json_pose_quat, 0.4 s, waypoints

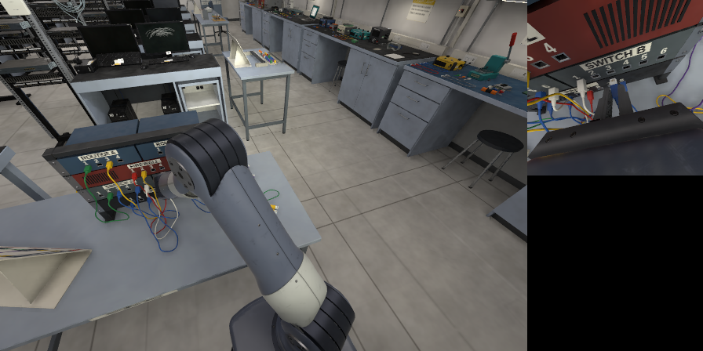R 637 246 162, 71 -1 -71, -1 -100 0, 13. Base. Head -20 45. Camera 18 127 753, 66 -24 -71, -34 -94 0
{"arm": {"position": [0.637, 0.246, 0.162], "rotation": [0.002, 0.924, -0.005, 0.383], "gripper": 0.013}, "base": [0.000, 0.000, 0.000], "head": [-0.351, 0.785]}

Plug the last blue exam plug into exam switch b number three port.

{"arm": {"position": [0.647, 0.246, 0.164], "gripper": 0.000}}
